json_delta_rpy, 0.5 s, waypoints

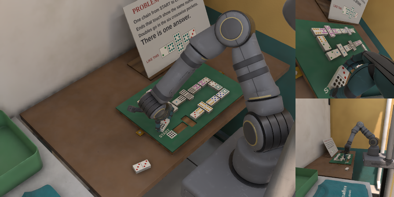R 401 17 66, 0 1 -100, 28 -96 -1, 49, tips 13 8 105, 18 70 105, 4 71 105. Base. Camera -162 646 1017, 51 -50 -70, -70 -71 0

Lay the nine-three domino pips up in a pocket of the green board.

{"arm": {"position": {"x": -29.7, "y": -59.8, "z": -16.9}, "rotation": {"roll": -0.1, "pitch": 0.0, "yaw": -16.3}, "grip": 0.42, "thumb": {"thumb_x": 1.0, "thumb_y": 16.0, "thumb_z": -2.0}, "index": {"index_x": -1.0, "index_y": -10.0, "index_z": -1.0}, "middle": {"middle_x": -1.0, "middle_y": -5.0, "middle_z": -1.0}}, "base": {"forward": -0.2, "left": 0.1, "turn_left": 0.0}}
